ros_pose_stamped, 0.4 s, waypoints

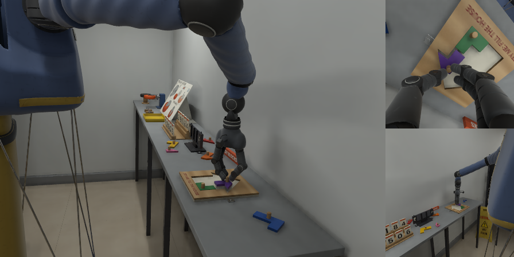R 598 -472 907, 4 2 -100, -37 93 1, 10, tips 0 -16 176, 15 11 177, -15 21 178. Base. Camera -12 -1251 1321, 49 84 -25, 87 -49 5
pose: {position: {x: 0.5976, y: -0.4719, z: 0.9071}, orientation: {x: -0.189, y: 0.982, z: 0.008, w: 0.024}}
gripper: {position: 0.0097}
thumb: {thumb_x: 0.0000, thumb_y: -0.0165, thumb_z: 0.1764}
index: {index_x: 0.0152, index_y: 0.0107, index_z: 0.1773}
middle: {middle_x: -0.0152, middle_y: 0.0207, middle_z: 0.1781}
base: {forward: 0.0000, left: 0.0000, turn_left: 0.000}

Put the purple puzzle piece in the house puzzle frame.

pose: {position: {x: 0.5971, y: -0.4724, z: 0.9035}, orientation: {x: -0.184, y: 0.983, z: 0.012, w: 0.023}}
gripper: {position: 0.0000}
thumb: {thumb_x: 0.0000, thumb_y: -0.0134, thumb_z: 0.1756}
index: {index_x: 0.0152, index_y: 0.0052, index_z: 0.1749}
middle: {middle_x: -0.0152, middle_y: 0.0202, middle_z: 0.1785}
